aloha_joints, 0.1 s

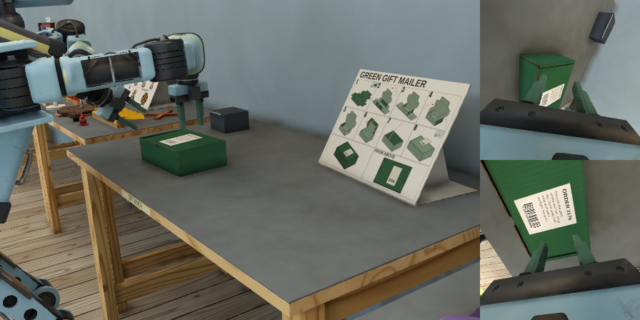R joints 121 15 -95 76 -86 87 -31, 573 -56 134, 2 1 -100, 100 3 2, 49. L joints 132 27 -117 137 37 -90 32, 467 106 143, 78 2 -63, 63 4 78, 50. Torso joints 402. Base. Camera -156 -1509 473, 50 82 -28, 84 -54 -6
[2.297, 0.463, -2.042, 2.395, 0.650, -1.575, 0.560, 0.46, 2.112, 0.264, -1.654, 1.324, -1.501, 1.512, -0.549, 0.45, 0.402, 0.000, 0.000, 0.000]

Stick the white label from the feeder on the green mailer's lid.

[2.321, 0.564, -2.068, 2.460, 0.625, -1.557, 0.530, 0.46, 2.135, 0.410, -1.653, 1.481, -1.486, 1.526, -0.539, 0.46, 0.404, 0.000, 0.000, 0.000]
